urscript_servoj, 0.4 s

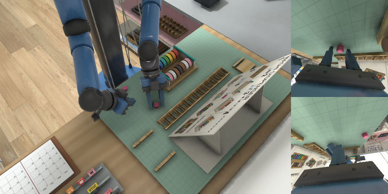R joints 26 8 84 37 -108 -109, 441 -252 80, 0 64 -77, -100 0 0, 0. L joints -46 16 67 -12 -50 21, 496 -169 34, 49 -29 -82, 50 86 0, 40. Torso joints 769. Base. Camera 856 -507 832, -44 34 -83, 67 74 -5
servoj([0.4611, 0.1321, 1.4708, 0.6490, -1.8887, -1.9107]) # right
rq_move(255) # right
servoj([-0.8093, 0.2708, 1.1758, -0.2109, -0.8678, 0.3701]) # left
rq_move(146) # left
set_torso([0.769])
set_base([0.000, 0.000, 0.0000])

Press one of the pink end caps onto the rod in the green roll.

rq_move(248) # left
set_base([0.000, 0.000, 0.0001])
